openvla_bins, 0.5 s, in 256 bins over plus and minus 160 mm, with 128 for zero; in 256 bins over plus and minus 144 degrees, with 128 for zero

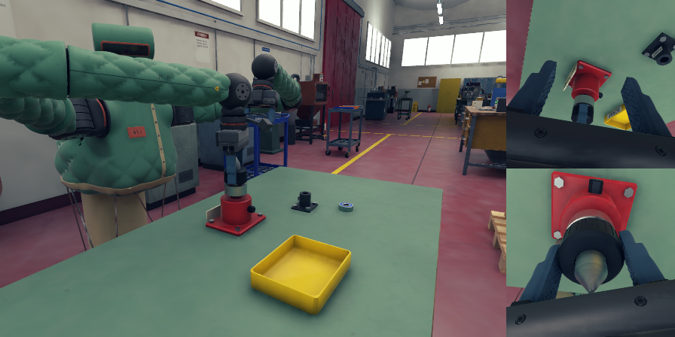R -45 18 759, 1 97 25, -21 24 -95, 59. L 16 -135 977, -11 99 -8, 94 8 -33, 70. Base. Camera 337, -1 -97 -25

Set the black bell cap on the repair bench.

128 112 124 128 117 126 106 128 128 128 128 128 128 162 128 128 128
